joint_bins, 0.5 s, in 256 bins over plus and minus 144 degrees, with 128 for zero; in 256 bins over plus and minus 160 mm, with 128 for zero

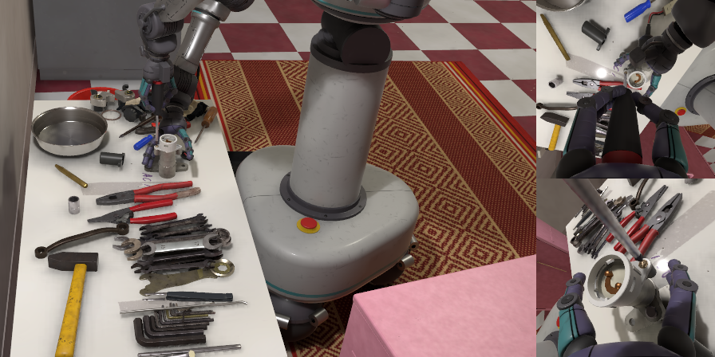R joints 50 12 58 43 28 -34 -25, 335 7 47, 18 85 -50, 79 -42 -44, 83, tips 0 -49 96, 8 48 97, -8 48 97. L joints 96 -11 35 67 -52 -42 75, 357 -9 157, 1 -2 -100, -96 -28 0, 7, tips 0 10 95, 8 -5 95, -8 -12 96. Torso joints 14. Camera 475 1153 838, -24 -78 -58, -97 21 11

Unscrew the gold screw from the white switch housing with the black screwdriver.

128 128 128 128 128 128 128 255 128 128 128 128 128 128 128 128 128 125 132 136 128 118 122 77 0 128 128 128 128 128 128 128 128 128 128
